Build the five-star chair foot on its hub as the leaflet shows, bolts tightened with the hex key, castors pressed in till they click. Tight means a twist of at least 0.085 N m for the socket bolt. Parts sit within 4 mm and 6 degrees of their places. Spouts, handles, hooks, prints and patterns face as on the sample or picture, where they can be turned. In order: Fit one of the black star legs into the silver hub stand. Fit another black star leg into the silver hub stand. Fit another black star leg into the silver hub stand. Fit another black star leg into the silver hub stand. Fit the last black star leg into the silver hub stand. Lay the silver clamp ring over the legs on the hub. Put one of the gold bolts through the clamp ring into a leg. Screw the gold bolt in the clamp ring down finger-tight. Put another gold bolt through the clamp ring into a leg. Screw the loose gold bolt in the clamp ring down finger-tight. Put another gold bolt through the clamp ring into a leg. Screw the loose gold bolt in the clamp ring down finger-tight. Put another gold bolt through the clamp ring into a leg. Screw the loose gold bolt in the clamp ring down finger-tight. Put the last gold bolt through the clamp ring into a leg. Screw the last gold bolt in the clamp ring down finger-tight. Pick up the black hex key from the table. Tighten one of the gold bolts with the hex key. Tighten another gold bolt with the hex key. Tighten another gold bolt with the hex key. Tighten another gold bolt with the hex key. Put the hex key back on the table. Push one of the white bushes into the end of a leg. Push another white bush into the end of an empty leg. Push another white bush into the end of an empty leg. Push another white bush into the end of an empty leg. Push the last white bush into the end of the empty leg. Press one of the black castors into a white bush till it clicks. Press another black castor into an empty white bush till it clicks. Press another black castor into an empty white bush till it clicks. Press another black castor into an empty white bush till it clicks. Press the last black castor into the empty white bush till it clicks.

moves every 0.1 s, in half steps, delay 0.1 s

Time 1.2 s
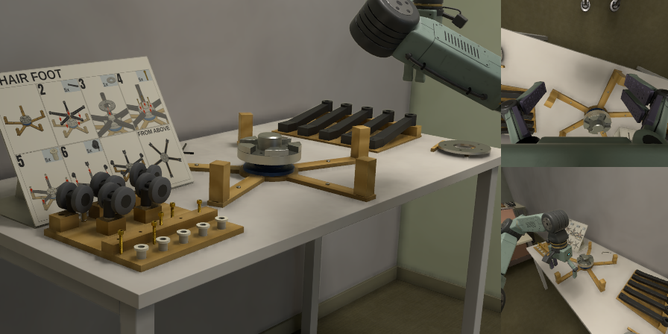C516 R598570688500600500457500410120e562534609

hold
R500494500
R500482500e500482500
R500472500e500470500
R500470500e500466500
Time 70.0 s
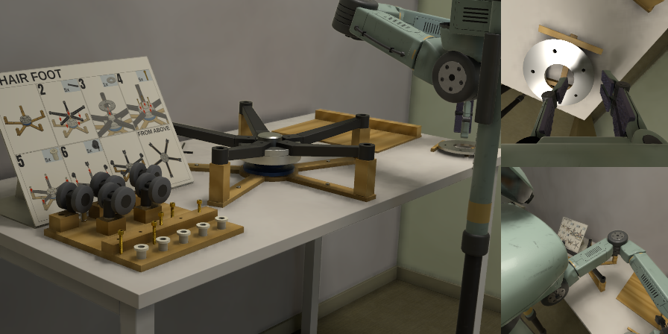C516 R651619784500600500517500599056e568543751

R503522497499498498500
R503526497
R499524498
R500514500
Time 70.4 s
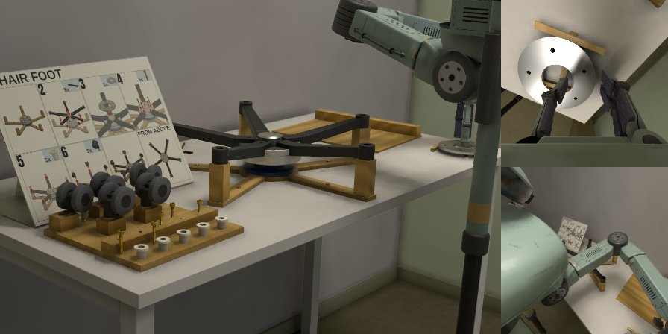C516 R651623784500600500516500599056e568545751

hold
hold
R500500500500500500460
R500500500500500500460e498506501
R500500500500500500460e498506501
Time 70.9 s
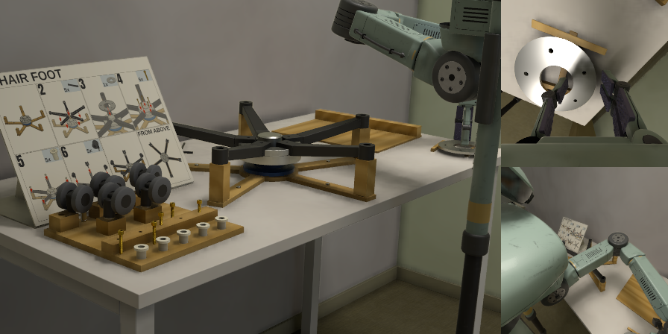C516 R651624784500600500516500599055e568546752

R500500500500500500460e498504501
R500500500500500500460
R500500500500500500490
R500500500500500500490
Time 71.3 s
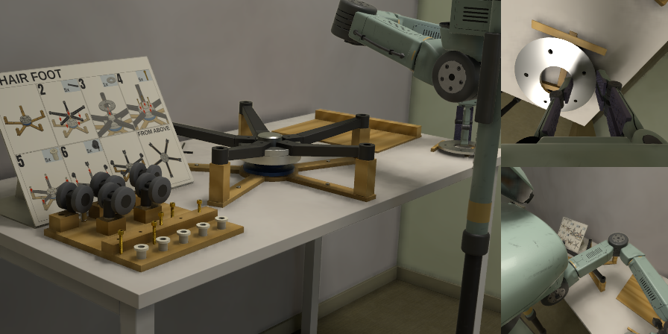C516 R651624784500600500516500599039e568546752

R500500500500500500490
hold
hold
hold
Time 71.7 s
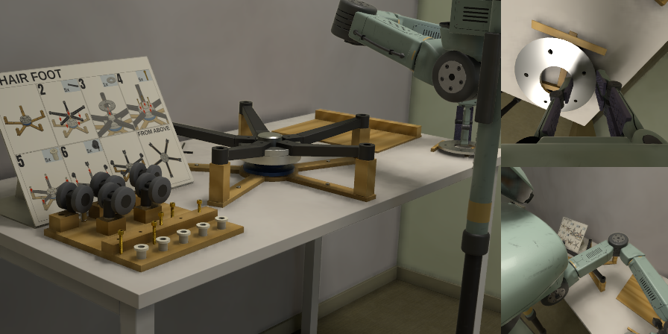C516 R651624784500600500517500599039e568546752

hold
R500488500
R498472499
R488446493
R471424486
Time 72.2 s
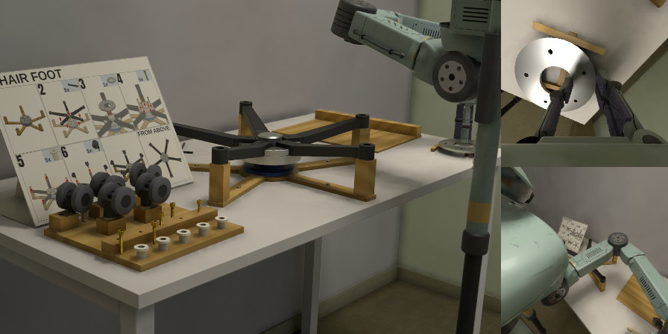C516 R651622784501600500516500599039e568545751

R441420470
R414428457
R399438449e421482403
R397440449498498501500e425490397
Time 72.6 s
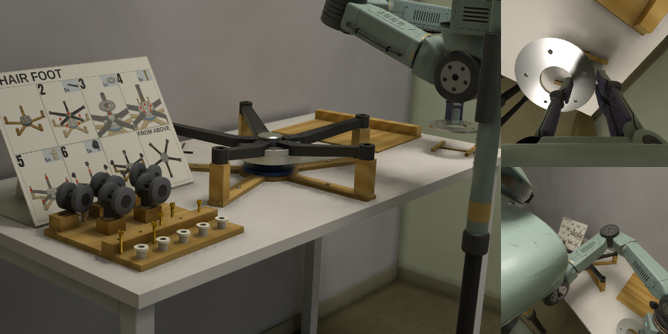C516 R640608778501600501517499599039e558538740

R397444448
R395450448
R388454446
R387460444e453518378
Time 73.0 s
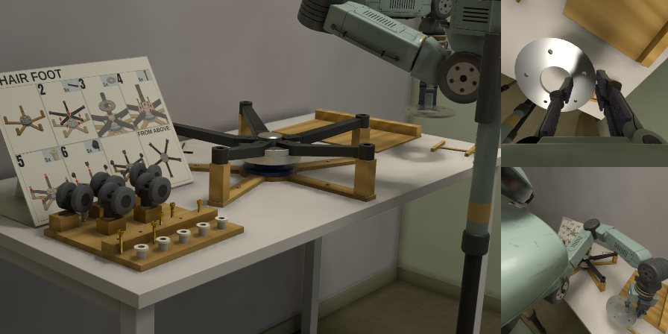C516 R619596768501600501516499599039e543536717

R387466444
R387472444
R387478444
R385482443496498501500e493516373
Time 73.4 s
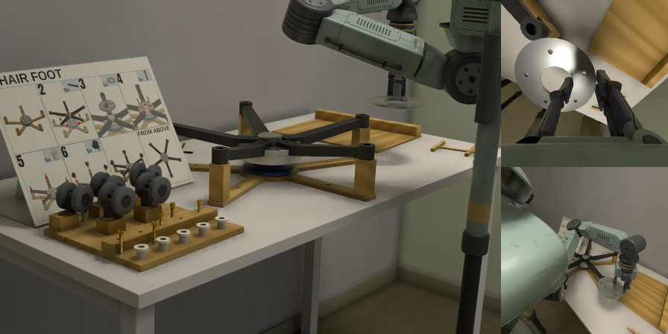C516 R593589755501600501516499599039e534542683

R385486443e506504375
R383488443e520490377
R381492444498498501500e527490381
R382500441e530500397
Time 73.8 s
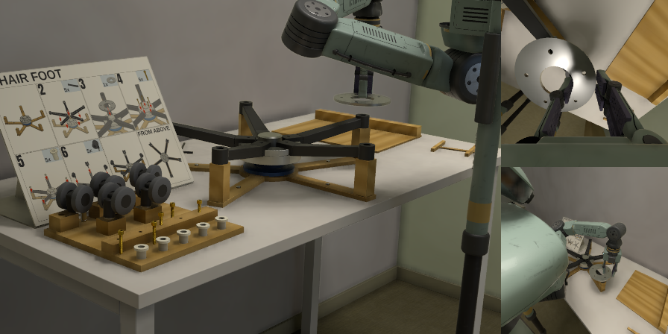C516 R569587743501600501515499599039e537543658

R382508441e534496411
R383514443e531500424
R383522443e523518439
R388528446e522512449
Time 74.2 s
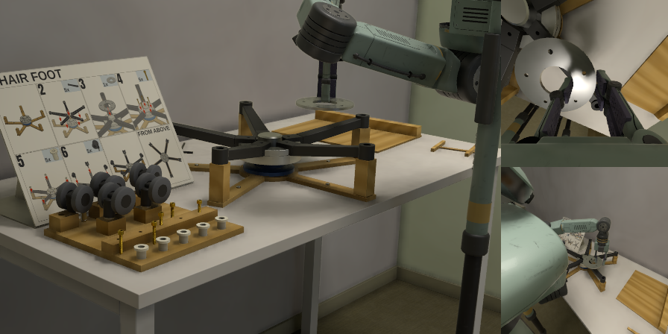C516 R546589732501600501515499599039e543545641

R390530447e525496457
R399528449e520496469
R419530460
R446532474499498502500
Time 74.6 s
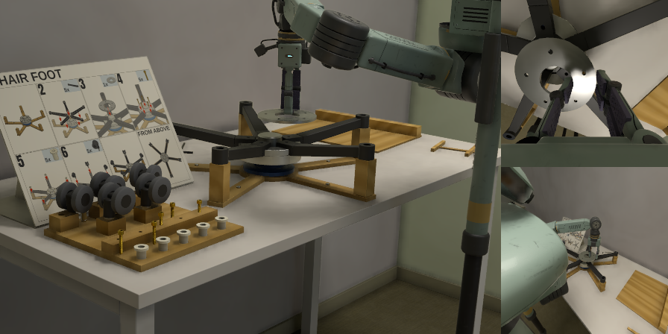C516 R527595722501600500515499599039e546546634

R471530488
R488524495
R498514501
hold
